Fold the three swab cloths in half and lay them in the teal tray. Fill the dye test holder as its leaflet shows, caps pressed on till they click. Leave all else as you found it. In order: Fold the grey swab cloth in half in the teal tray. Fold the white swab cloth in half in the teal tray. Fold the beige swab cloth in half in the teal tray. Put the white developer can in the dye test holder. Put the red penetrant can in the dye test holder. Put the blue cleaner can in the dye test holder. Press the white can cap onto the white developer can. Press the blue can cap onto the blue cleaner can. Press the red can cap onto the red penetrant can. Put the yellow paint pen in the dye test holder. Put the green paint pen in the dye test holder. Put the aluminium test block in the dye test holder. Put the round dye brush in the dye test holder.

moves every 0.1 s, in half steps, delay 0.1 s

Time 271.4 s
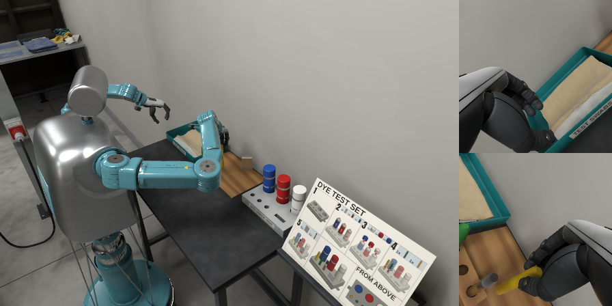C535 R488718569500600500548500588010t516530625i521556626m504555626e477684476 L411712630512599507415514449033t515477624i521429625m504429625e320681649

R538500449500488500500e497492448
R539500447500490500500
R537500447500490500500
R537500447500492502500
R536500449500492502500
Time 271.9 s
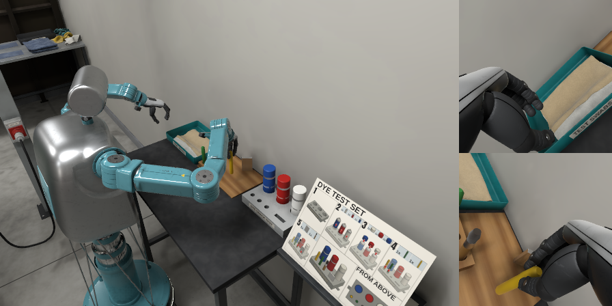C535 R498718555500600500539500592010t516531625i521556626m504555626e476683462 L411712630512599507415514449033t515477624i521429625m504429625e320681649

R536500449498492500500
R536500451498494500500
R535500453500494500500
R533500454500492500500
R531500454500494500500
